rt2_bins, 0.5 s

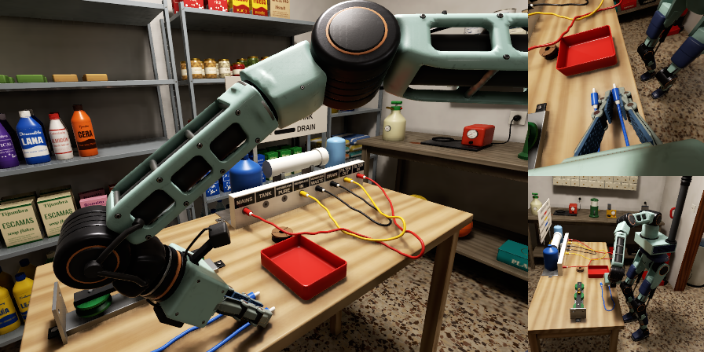R 450 256 25, -16 -67 -72, -98 20 2, 14. Camera 182 513 379, 64 -70 -30, -75 -66 -4

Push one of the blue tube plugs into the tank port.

0 132 154 167 128 128 155 255
